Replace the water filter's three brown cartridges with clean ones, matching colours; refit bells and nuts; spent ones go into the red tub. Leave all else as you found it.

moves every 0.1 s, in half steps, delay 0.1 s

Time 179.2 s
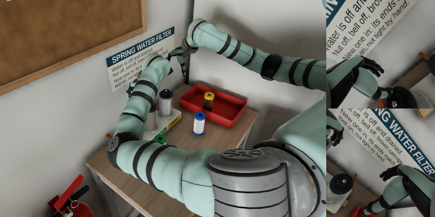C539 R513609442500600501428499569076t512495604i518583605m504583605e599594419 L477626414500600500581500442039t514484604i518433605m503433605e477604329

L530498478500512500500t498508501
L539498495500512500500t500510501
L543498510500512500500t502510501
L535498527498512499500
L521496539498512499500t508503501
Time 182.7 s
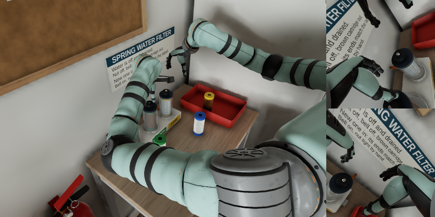C539 R513610443500600500428500569076t512495604i518583605m504583605e599594419 L485626421501600500513499401044t521489604i518432605m503432605e475601327

L485498463502512501500t494498500
L503498457500512500500t492503500
L522500462500514500500t492510501
L534500468500512500500t497515501
L533496470500508500500t501515501
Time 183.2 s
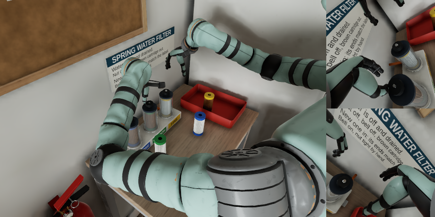C539 R513610442500600500428500569076t512495604i518583605m504583605e599594419 L484626413500600500502500400037t507482603i518432605m503432605e471603320

L522494472t506508501
L509496485t504502501
L504498495t502497500
hold
Lt501497500
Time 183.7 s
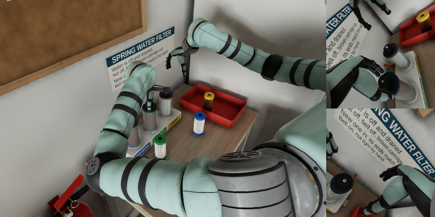C539 R513609442500600500428500569076t512495604i518583605m504583605e599594419 L488625409500600500500500400046t512491604i518432605m503432605e470604317

Lt500497500i500503500m500503500
L502496497500498500500t500492500i500508500m500508500
L503496500500496500500t500488500i500512500m500512500
L503496500500498500500t500489500i500510500m500510500
Lt501495499i500503499m500501499
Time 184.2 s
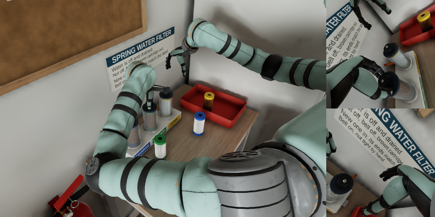C539 R513609442500600500428499569076t512495604i518583605m504583605e599594419 L488625409500600500501500400025t512480605i518443605m503443605e470604317

L501496498500488500500t501486496i500508497m500504498
L501498498500468500500t502477492i500514495m500507497
L501498498500438500500t502476491i499515495m500509497
L503496500500412500500t502477492i499515496
L503496500499400502500m501509497
